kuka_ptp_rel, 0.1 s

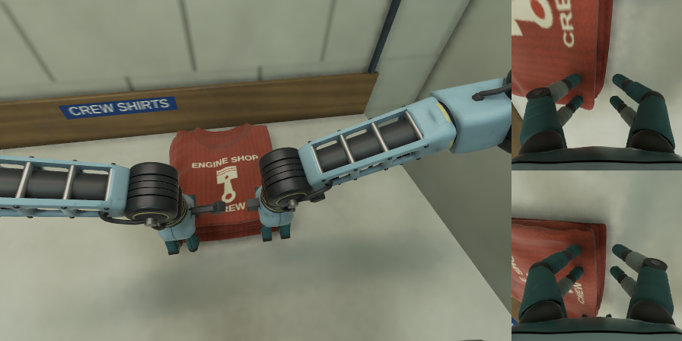R joints 105 33 -118 124 -108 67 94, 413 -87 86, 28 0 -96, -96 0 -28, 41, tips 19 -29 131, 19 29 131, -19 29 131, -19 -29 131. L joints 103 37 -115 125 -110 69 -87, 413 96 88, 28 0 -96, -96 0 -28, 42, tips 18 29 131, 19 -29 131, -19 -29 131, -19 29 131. Torso joints 679. Base. Head -9 49. Camera 131 -12 577, 65 -10 -75, -15 -99 0

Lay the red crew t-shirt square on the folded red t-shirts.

L: GRIP(41.5)
